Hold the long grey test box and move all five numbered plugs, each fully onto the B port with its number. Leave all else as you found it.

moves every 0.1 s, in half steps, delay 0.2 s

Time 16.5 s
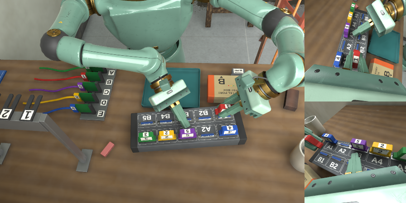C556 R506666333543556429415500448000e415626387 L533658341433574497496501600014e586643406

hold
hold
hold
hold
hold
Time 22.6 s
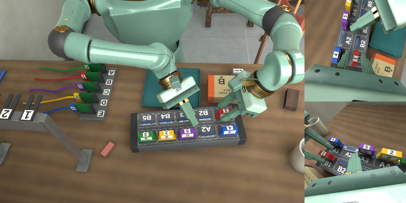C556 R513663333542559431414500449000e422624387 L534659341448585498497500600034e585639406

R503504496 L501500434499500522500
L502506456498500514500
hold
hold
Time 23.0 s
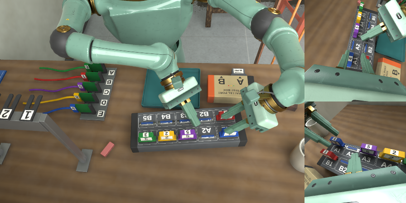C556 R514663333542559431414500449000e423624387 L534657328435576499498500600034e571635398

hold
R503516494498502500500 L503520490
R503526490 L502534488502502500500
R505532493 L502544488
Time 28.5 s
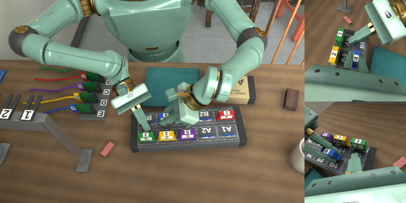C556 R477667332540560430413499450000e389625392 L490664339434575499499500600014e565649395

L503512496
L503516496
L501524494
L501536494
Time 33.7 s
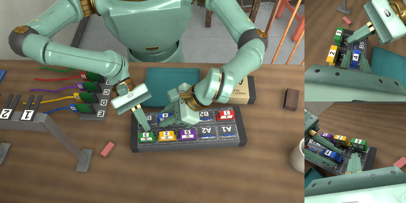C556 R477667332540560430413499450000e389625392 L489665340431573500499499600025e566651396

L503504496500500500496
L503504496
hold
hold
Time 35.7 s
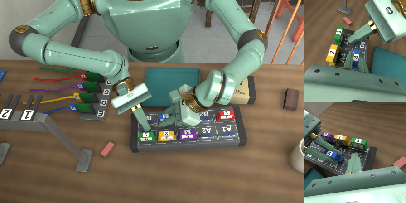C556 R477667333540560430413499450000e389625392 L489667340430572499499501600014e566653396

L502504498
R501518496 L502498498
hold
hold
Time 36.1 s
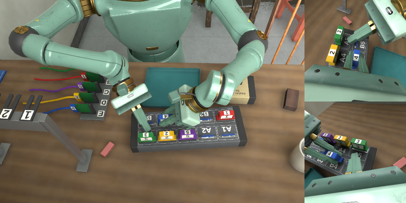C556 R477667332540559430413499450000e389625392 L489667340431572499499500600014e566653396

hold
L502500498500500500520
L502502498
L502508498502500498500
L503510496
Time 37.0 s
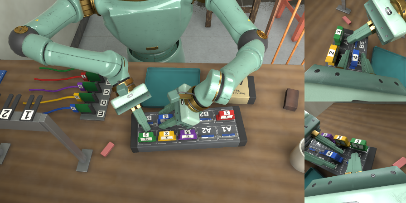C556 R477667332540560430413499450000e389625392 L489666340431573500499499600034e566651396

L501456468
L500474443500500500500
L500494431
L501504434498500502500
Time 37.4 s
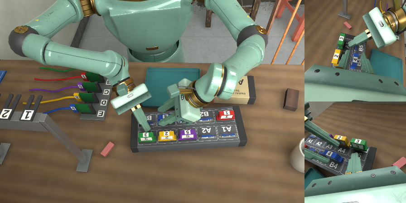C556 R477667332540560430413499450000e389625392 L489658337431573500499499600034e563645394

L502508456
hold
hold
hold
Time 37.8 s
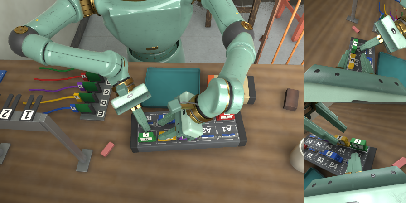C556 R477667332540560430413499450000e389625392 L489656326430572500500499600034e551638391

hold
hold
L501506494
hold
hold
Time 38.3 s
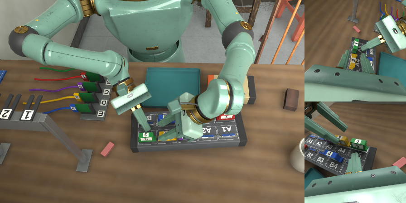C556 R477667332540560430413499450000e389625392 L489656326431572499499500600034e551638391

hold
R501518494502500500500 L503520496
R501518492500500498500 L503536496
R503522492 L503544494
R503528496 L503540494500500500494
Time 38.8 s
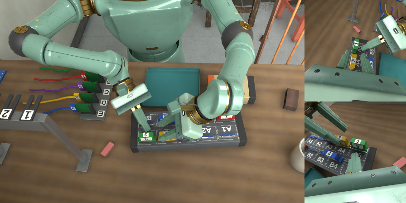C556 R477667332540559430413500450000e388626392 L489659326431572499499500600034e552640391

R502534498 L503534496
R503538496 L503528494500500500491
L501518492
R501538496508502503500
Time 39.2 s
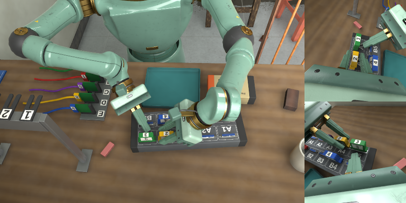C556 R477667332542556429414500450000e388627392 L489665326431572499499500600021e553644391

hold
L503506494502500500479
hold
hold
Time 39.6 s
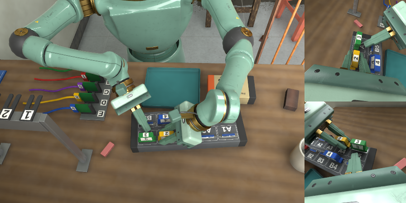C556 R477667332542556428413500450000e388627392 L489666326431572499499501600014e552644391

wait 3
R501542496 L501494496
R501544496 L501480496
L501462496
L502446498
L503466496
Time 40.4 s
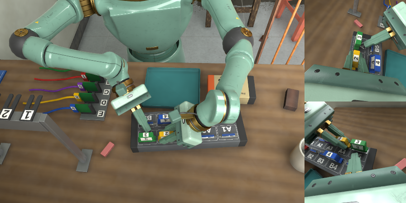C556 R477667331542555428413500450000e388627392 L489666326431573500499499600014e552642391

R501546492 L503500490
hold
R501546496 L503506492
hold
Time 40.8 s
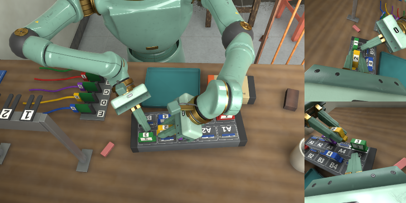C556 R477667332542555428413500450000e388627392 L489658326431572499499500600014e551639391

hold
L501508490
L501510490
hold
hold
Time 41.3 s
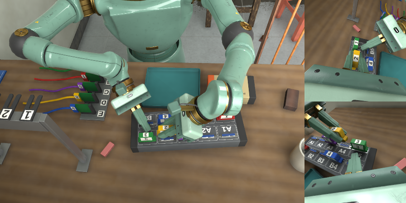C556 R477667332542555428413500450000e388627392 L489658326431572499499500600014e551639391

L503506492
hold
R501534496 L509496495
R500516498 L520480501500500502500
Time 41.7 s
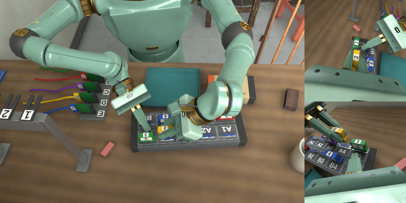C556 R477667332542555428413500450000e388627392 L489658326431572499499500600014e551639391

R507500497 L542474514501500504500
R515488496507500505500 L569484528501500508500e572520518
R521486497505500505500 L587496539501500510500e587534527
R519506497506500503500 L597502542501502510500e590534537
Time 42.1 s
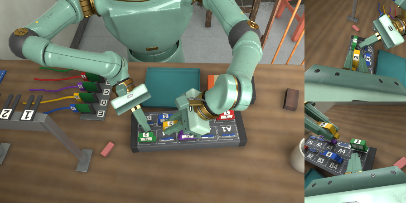C556 R478665332540559430413500450000e390625392 L497654329429570499498500600014e561640393

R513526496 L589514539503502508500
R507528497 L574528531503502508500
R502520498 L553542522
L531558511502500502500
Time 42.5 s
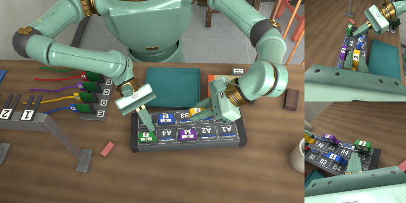C556 R480667332540561431413500450000e392625391 L513654337425566499499500600014e575646400

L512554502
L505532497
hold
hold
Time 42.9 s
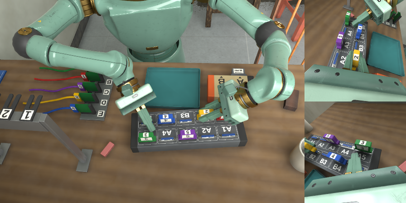C556 R480667332540560431413500450000e392625391 L518663340424565499499500600014e582653405

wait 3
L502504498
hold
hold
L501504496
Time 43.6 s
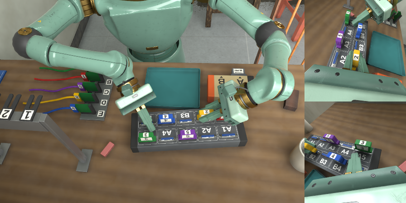C556 R480667332540560431413500450000e392626391 L519663340424565499499500600014e582653405

hold
hold
L503504496500500502500
hold
L501508494502500502500
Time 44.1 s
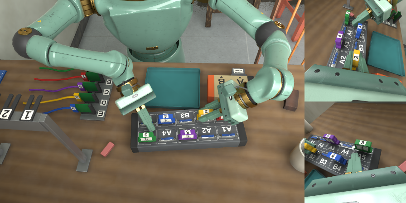C556 R480667332540560431413500450000e392626391 L518663340424565499499500600014e582653405

L501510494
L501512496
L501510496
L503508496
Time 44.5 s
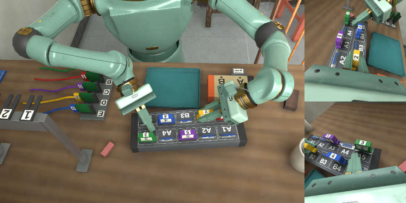C556 R480667332540560431413500450000e392626391 L518664340423564499499500600014e582654405

L505508497
hold
L503510496
L503516496501500496500
L503522496501500492500
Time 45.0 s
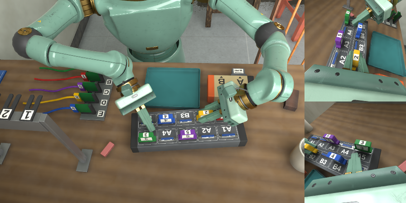C556 R480667332540560430413500450000e392626391 L518665340423564499499500600014e582654405

L503532494501500490500
L503540494501500490500
L503540494
hold
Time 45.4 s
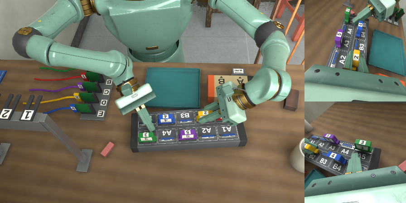C556 R480667332540560431413500450000e392626391 L518666340426567498499502600014e582653405

hold
hold
L503520496504500499516
L502508498
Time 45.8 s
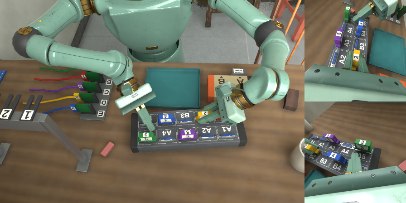C556 R480667332540560431413500450000e392626391 L518666340427568498499502600014e582653405

L501500496
L501498496
L501496496
L501492496
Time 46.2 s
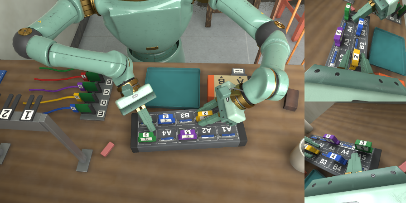C556 R481667332540560431413500450000e392626391 L518666341428569499499500600030e582653405

L503478496
L503462496
L503458496
L503464496502500500494
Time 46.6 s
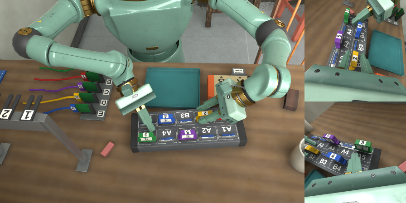C556 R480667332540560431413500450000e392626391 L518661341427569499499500600030e582650404

L507482495
L511498495500502500476
L513510496
L513514496
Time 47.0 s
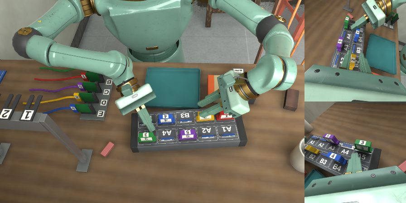C556 R480667332540560431413500450000e392626391 L519655341427569499499500600000e581646403

L509520495
L505524495
L503528494
L501534494
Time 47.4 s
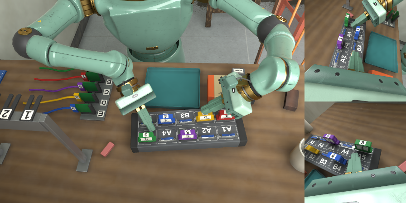C556 R480667332540560431413500450000e392626391 L520657341427569500500500600000e582647404

L501542492
L503550490
L503550490505498497500
L501548490
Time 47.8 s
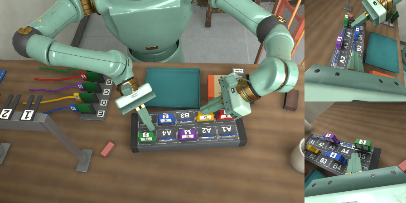C556 R480667332540560431413500450000e392626391 L520658341426567499500502600000e583649405

L501532490
L503516492
L503502492
L503492494
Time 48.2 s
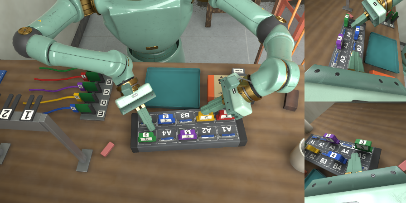C556 R480667332540560430413500450000e392626391 L520658341426567499499501600000e583649404

L501490496
hold
hold
L503504494
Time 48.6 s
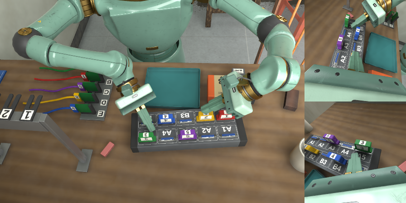C556 R480667332540560430413500450000e392626391 L520656341427568500499500600000e582647404

L499504492500500498534
L481506477499500492500
L462508458500500486500
R500518498 L447510446501500480500
